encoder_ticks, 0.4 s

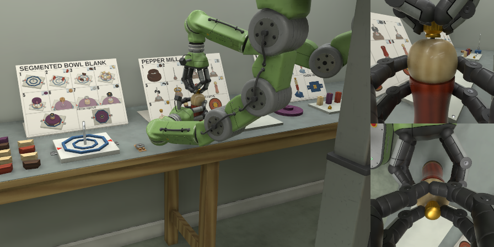R joints -28 43 48 14 50 -134 60, 596 82 193, 0 0 -100, 95 31 0, 0, tips 18 -9 141, 18 3 139, -18 16 146, -18 -16 146. L joints 13 6 31 38 131 -100 15, 601 66 128, 37 -92 14, -93 -38 0, 49, tips 18 32 146, 18 -33 146, -18 -29 146, -18 29 146. Torso joints 708. Base. Camera -634 949 603, 78 -52 -34, -55 -83 2
1724,2537,2597,2212,2612,524,2731,0,18,-9,141,18,3,139,-18,16,146,-18,-16,146,2196,2118,2405,2482,3541,909,2220,49,18,32,146,18,-33,146,-18,-29,146,-18,29,146,708,0,0,2048

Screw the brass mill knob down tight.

1736,2593,2520,2217,2594,555,3307,0,18,1,135,18,-10,130,-18,-15,129,-18,15,129,2196,2119,2410,2467,3541,907,2212,34,18,4,137,19,8,128,-17,6,132,-17,-5,133,710,0,0,2048
